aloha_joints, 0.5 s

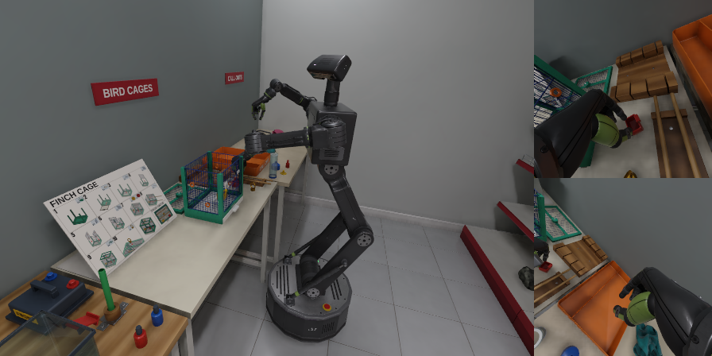R joints 127 96 -99 123 85 -83 27, 374 -414 350, -1 0 -100, 100 -1 -1, 7, tips 15 31 124, 15 63 125, 7 44 74, -10 40 66, -21 40 59. L joints 78 -6 -105 84 40 -78 114, 459 -150 90, 2 -15 -99, -99 -13 0, 7, tips 15 -31 124, 15 -62 125, 6 -44 74, -10 -40 66, -22 -39 59. Torso joints 473. Base. Camera 285 1256 691, 1 -91 -41, -100 -3 5
[1.364, -0.110, -1.841, 1.469, 0.705, -1.359, 1.982, 0.07, 0.015, -0.031, 0.124, 0.015, -0.062, 0.125, 0.006, -0.044, 0.074, -0.010, -0.040, 0.066, -0.022, -0.039, 0.059, 2.220, 1.681, -1.731, 2.139, 1.481, -1.449, 0.467, 0.07, 0.015, 0.031, 0.124, 0.015, 0.063, 0.125, 0.007, 0.044, 0.074, -0.010, 0.040, 0.066, -0.021, 0.040, 0.059, 0.473, 0.000, 0.000, 0.000]

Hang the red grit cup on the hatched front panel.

[1.267, -0.128, -1.811, 1.404, 0.605, -1.356, 1.953, 0.07, 0.015, -0.031, 0.124, 0.015, -0.063, 0.125, 0.006, -0.044, 0.074, -0.010, -0.040, 0.066, -0.021, -0.039, 0.059, 2.219, 1.681, -1.733, 2.139, 1.481, -1.447, 0.467, 0.08, 0.015, 0.031, 0.124, 0.016, 0.063, 0.125, 0.007, 0.044, 0.074, -0.010, 0.040, 0.066, -0.021, 0.040, 0.059, 0.474, 0.000, 0.000, 0.000]
